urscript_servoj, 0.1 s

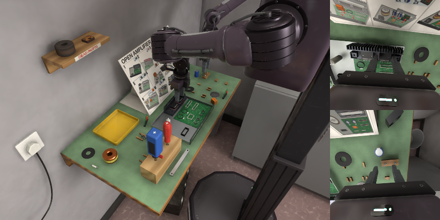R joints 76 63 -114 96 -54 -10 -58, 406 -349 66, 0 0 -100, -1 -100 0, 41. L joints 71 -5 -111 65 -64 -9 -19, 425 -69 52, 0 0 -100, 0 -100 0, 39. Torso joints 927. Base. Camera 33 731 804, 37 -62 -69, -86 -51 -1
servoj([1.3230, 1.1018, -1.9912, 1.6789, -0.9387, -0.1819, -1.0194]) # right
rq_move(161) # right
servoj([1.2372, -0.0843, -1.9408, 1.1296, -1.1235, -0.1610, -0.3327]) # left
rq_move(164) # left
set_torso([0.927])
set_base([0.000, 0.000, 0.0000])

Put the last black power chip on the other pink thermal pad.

servoj([1.3238, 1.1037, -1.9911, 1.6829, -0.9392, -0.1845, -1.0177]) # right
servoj([1.2890, -0.0088, -1.8665, 1.2888, -1.2055, -0.2015, -0.1727]) # left
rq_move(138) # left
set_base([0.000, 0.000, 0.0001])
